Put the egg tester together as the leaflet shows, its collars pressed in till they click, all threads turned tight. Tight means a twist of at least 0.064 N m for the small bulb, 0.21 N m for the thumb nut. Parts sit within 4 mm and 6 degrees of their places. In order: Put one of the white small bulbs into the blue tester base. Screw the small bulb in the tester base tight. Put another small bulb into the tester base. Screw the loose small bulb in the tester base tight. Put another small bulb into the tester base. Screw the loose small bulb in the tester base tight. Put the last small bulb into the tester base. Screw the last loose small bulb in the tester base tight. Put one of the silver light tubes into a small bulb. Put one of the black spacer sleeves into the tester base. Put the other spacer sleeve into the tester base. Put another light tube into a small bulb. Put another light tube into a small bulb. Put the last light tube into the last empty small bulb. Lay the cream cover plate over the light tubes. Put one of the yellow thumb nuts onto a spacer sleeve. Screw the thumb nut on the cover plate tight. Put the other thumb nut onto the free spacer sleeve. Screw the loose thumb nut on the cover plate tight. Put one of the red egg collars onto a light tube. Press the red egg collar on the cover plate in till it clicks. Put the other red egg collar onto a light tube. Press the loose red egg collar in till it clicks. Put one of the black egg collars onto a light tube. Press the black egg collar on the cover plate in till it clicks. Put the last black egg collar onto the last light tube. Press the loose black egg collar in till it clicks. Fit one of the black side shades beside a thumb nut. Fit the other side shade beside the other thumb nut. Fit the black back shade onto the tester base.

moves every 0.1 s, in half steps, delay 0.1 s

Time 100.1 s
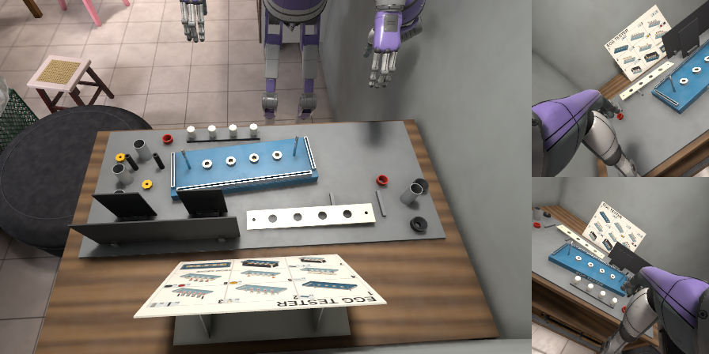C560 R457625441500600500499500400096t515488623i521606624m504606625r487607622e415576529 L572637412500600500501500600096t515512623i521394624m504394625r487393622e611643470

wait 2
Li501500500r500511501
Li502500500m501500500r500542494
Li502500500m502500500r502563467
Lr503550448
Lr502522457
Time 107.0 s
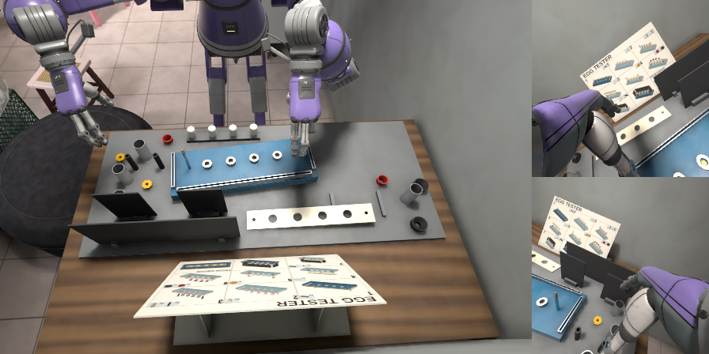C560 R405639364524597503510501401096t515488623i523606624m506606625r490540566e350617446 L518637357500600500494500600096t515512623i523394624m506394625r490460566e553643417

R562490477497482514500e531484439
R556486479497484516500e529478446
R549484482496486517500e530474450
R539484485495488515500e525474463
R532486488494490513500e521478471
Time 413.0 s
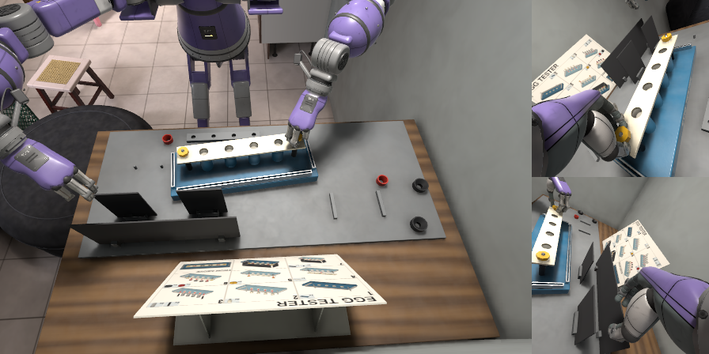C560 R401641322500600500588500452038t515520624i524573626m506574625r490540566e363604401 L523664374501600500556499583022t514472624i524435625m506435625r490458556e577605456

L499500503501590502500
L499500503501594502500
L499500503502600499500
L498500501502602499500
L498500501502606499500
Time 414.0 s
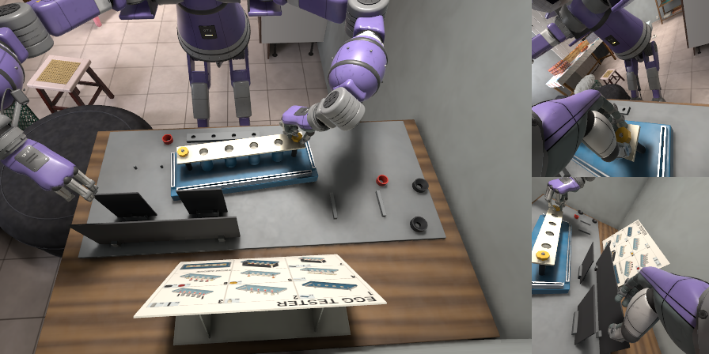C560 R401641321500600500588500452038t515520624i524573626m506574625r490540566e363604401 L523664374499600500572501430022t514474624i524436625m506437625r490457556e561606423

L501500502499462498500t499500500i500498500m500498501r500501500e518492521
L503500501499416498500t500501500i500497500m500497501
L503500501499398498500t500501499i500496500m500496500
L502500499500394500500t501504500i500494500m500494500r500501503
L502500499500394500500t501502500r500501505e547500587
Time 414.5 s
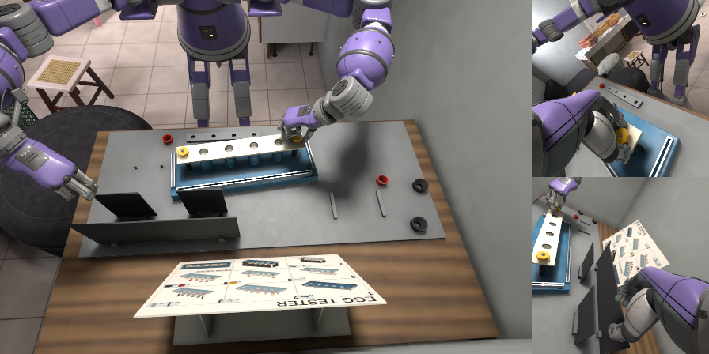C560 R401641322500600500588499452038t515520624i524573626m506574625r490540566e363604401 L523664375501600500594499466028t514476625i524433625m506433625r490458556e567605431

L502498499498398501500r500502506
L500498500498396501500m501499500r500501506
L500498500498402501500r500500505
L500500500498408501500
L500498500498414501500
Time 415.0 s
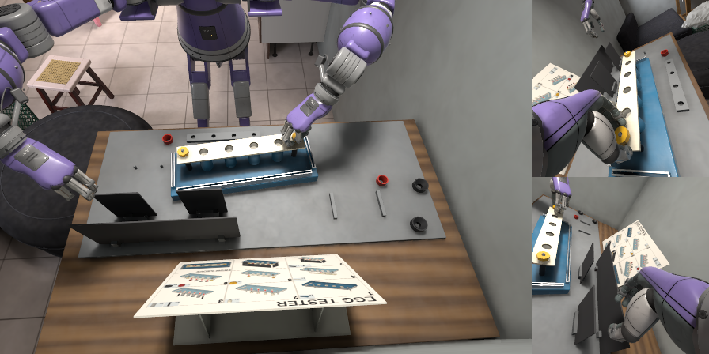C560 R401640322500600500588499452038t515520624i524573626m506574625r490540566e363604401 L523664375501600501578499562035t514478625i524428625m506429625r490460565e576606451

L498500501498416501500e508498521
L498500501498416501500
L500498500498416501500
L499500498500408500500
L499500498499400498500
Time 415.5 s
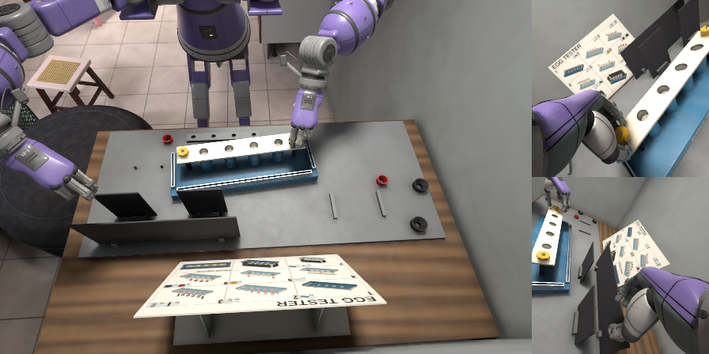C560 R401641322500600500588500452038t515520624i524573626m506574625r490540566e363604401 L523664375500600501519499598035t515478625i524428625m507429625r490460566e577606455

L499500498499398498500
L499500498499398498500
L499500498500396500500e447474398
L500500500502394499500
L500498500501396497500e439482412
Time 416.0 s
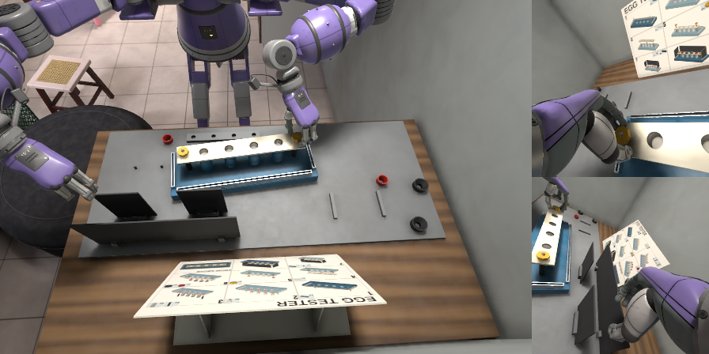C560 R401641322500600500588500452038t515520624i524573626m506574625r490540566e363604401 L523663374499600499426500567035t515478625i524428625m507429625r490460566e569602434

Re500504500 L499502503501404497500t500495500i499504500m500504500e439474427
L498500501501430497500t500494500i499505500m500505500e449466451
L500500500502458499500t500494500i500505500m500505500e469474473
L501502502502480499500t500495500i500505500m500505500
Lt501500500i500505500m500505500
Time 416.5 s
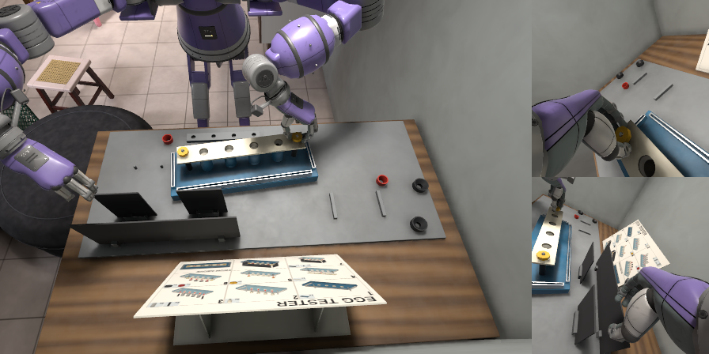C560 R401641322500600500588500452038t515520624i524573626m506574625r490540566e363605401 L523664374500600499400500509025t514473625i524433625m507434625r490460566e556596419

Li500501500m500503500
Lt501494498i500502499m500502499
L500500500502514499500t501488497i499504498m499503498r500500498
L500500500502552499500t501486496i499506498m499505497r500500497
L500500500501586502500t501487497e546498553
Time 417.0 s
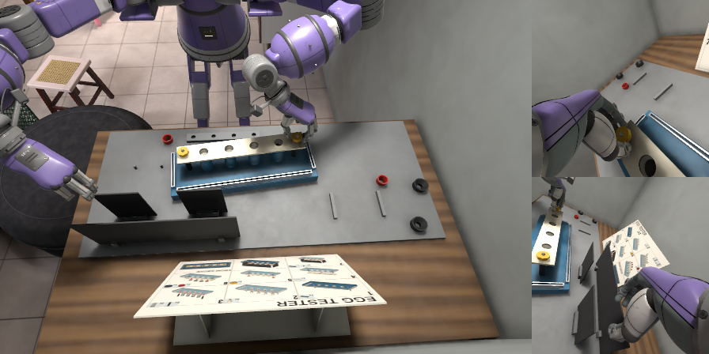C560 R401641322500600500588500452038t515520624i524573626m506574625r490540566e363605401 L523664375501600500401501517022t515472624i524434625m506436625r490460564e556596419

L500498500501600502500t500488497r500500497
L500498500500604500500r500500497e559510583
L500500500500604500500
L500500500501602502500r500500497
L500498500499604503500e542530595
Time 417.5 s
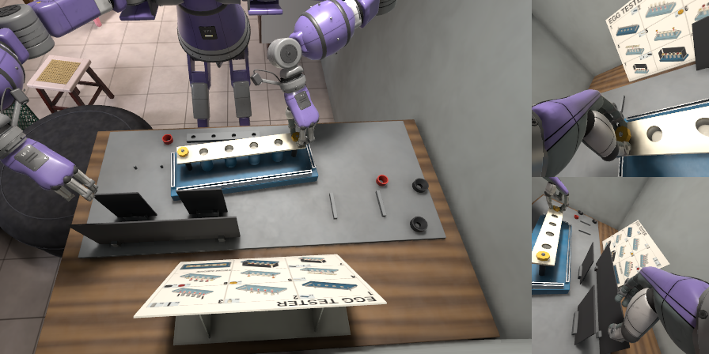C560 R401641322500600500588499452038t515520624i524573626m506574625r490540566e363605401 L523664375501600501445500584021t515471624i524434625m506436625r490459560e570598437

L498498501499602503500
L498500501500592500500r500499498
L499500503500586500500
L499498503501582502500
L498498501501582502500r500499499
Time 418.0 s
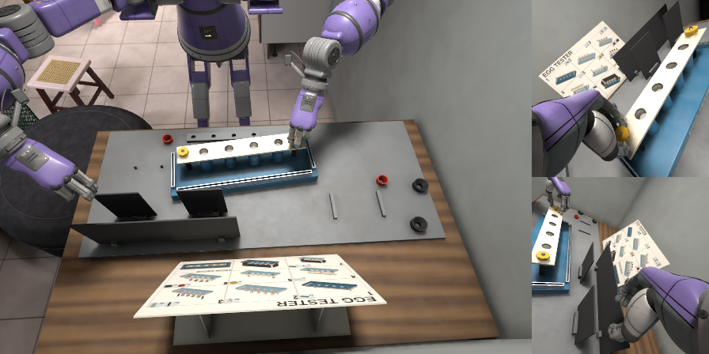C560 R401641322500600500588500452038t515520624i524573626m506574625r490540566e363605401 L523664375501600500531499595021t514471624i524434625m506435625r490459557e577604455

L498498501501582502500
L498498501500586500500e494508466
L498498501500588500500
L499498503500594500500
L498498501500602500500
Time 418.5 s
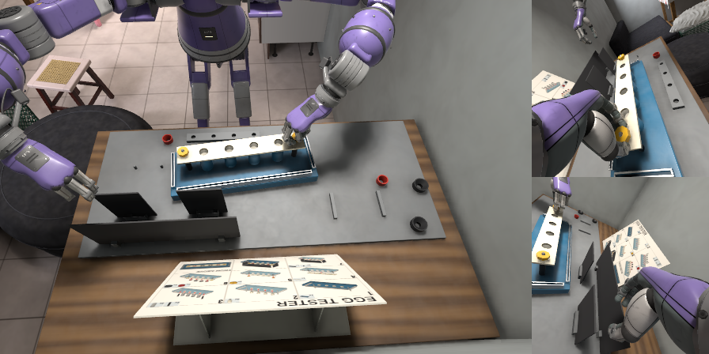C560 R401641322500600500588500452038t515520624i524573626m506574625r490540566e363605401 L523664374501600500588499547021t514471624i524434625m506435625r490458556e576606449

L498498501502604499500e462494416
Re502496499 L499498503502604499500
L499498503500604500500
L499500503500604500500t502490498m501504499r500499500
L499500503502580499500t500496499i500502500m500501500
